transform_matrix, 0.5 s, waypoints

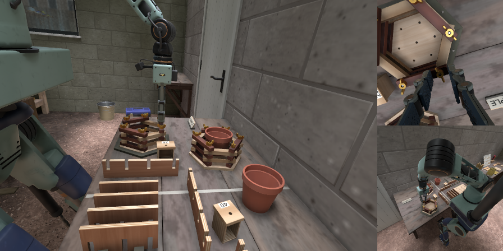R 342 264 99, 0 0 -100, 3 100 0, 30. Base. Camera 330 -398 334, 16 91 -38, 99 -14 8
matrix: -1.000 0.031 -0.001 0.342 0.031 1.000 0.003 0.264 0.001 0.003 -1.000 0.099; gripper: 0.030
base: 0.000 0.000 0.000

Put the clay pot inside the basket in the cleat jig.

matrix: -1.000 0.029 -0.001 0.349 0.029 1.000 0.003 0.253 0.001 0.003 -1.000 0.126
